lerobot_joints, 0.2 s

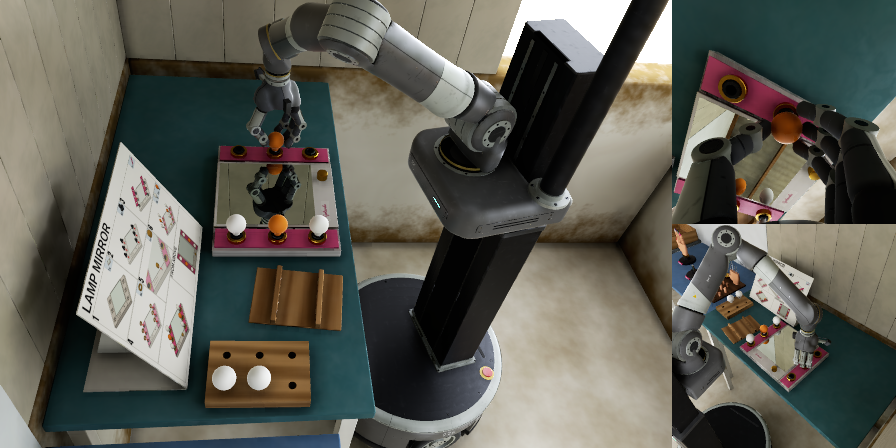R joints -7 52 -63 116 43 63 61, 413 -329 933, 0 0 -100, -98 -21 0, 39, tips 0 -28 175, 30 24 177, 0 34 179, -30 25 177. Torso joints 813. Base. Camera 745 838 1923, -29 -62 -73, -94 31 11
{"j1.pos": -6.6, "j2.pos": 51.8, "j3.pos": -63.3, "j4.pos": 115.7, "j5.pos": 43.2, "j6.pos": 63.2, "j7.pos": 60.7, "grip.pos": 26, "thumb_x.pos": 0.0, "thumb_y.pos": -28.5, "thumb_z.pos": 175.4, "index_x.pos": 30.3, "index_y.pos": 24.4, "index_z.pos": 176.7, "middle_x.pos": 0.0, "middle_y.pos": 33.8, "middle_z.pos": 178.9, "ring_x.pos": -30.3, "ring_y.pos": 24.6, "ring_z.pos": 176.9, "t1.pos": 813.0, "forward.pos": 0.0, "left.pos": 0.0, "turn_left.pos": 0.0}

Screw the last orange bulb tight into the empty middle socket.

{"j1.pos": -9.1, "j2.pos": 57.1, "j3.pos": -68.2, "j4.pos": 115.4, "j5.pos": 46.3, "j6.pos": 69.3, "j7.pos": 82.2, "grip.pos": 16, "thumb_x.pos": 0.0, "thumb_y.pos": -26.7, "thumb_z.pos": 175.3, "index_x.pos": 30.3, "index_y.pos": 26.0, "index_z.pos": 177.1, "middle_x.pos": 0.0, "middle_y.pos": 25.3, "middle_z.pos": 176.9, "ring_x.pos": -30.3, "ring_y.pos": 26.2, "ring_z.pos": 177.3, "t1.pos": 813.0, "forward.pos": 0.0, "left.pos": 0.0, "turn_left.pos": 0.0}
